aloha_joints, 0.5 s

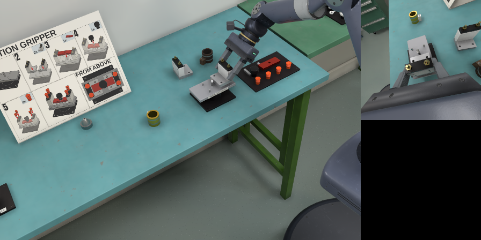R joints 2 47 75 51 64 70, 597 138 86, 10 70 -71, 99 -14 0, 58. Torso joints 471. Base. Camera -203 880 1030, 57 -38 -73, -63 -77 -9
[0.036, 0.815, 1.312, 0.897, 1.117, 1.219, 0.53, 0.471, 0.000, 0.000, 0.000]

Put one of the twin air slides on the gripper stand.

[0.036, 0.828, 1.313, 0.902, 1.109, 1.209, 0.67, 0.471, 0.000, 0.000, 0.000]
